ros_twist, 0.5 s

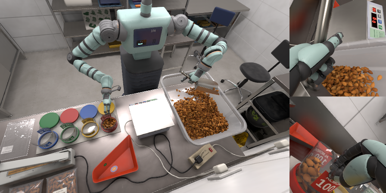R 416 -344 84, 55 -12 -83, 79 -23 56, 1, tips 12 38 103, 17 50 105, 4 53 104. L 430 169 237, -21 6 -98, -62 76 18, 0, tips 58 -77 68, 19 -38 48, 4 -37 45. Base. Camera 836 -293 838, -52 23 -82, 30 95 7

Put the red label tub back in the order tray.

right_twist: {linear: {x: 0.000, y: 0.000, z: 0.000}, angular: {x: 0.00, y: 0.00, z: 0.00}}
right_gripper: {position: 0.020}
right_thumb: {thumb_x: -0.001, thumb_y: -0.031, thumb_z: 0.001}
right_index: {index_x: 0.000, index_y: 0.018, index_z: 0.001}
right_middle: {middle_x: 0.000, middle_y: 0.016, middle_z: 0.000}
left_twist: {linear: {x: 0.000, y: 0.000, z: 0.000}, angular: {x: 0.00, y: 0.00, z: 0.00}}
left_gripper: {position: 0.000}
left_thumb: {thumb_x: 0.000, thumb_y: 0.000, thumb_z: 0.000}
left_index: {index_x: 0.000, index_y: 0.000, index_z: 0.000}
left_middle: {middle_x: 0.000, middle_y: 0.000, middle_z: 0.000}
cmd_vel: {linear: {x: 0.000, y: 0.000}, angular: {z: 0.000}}
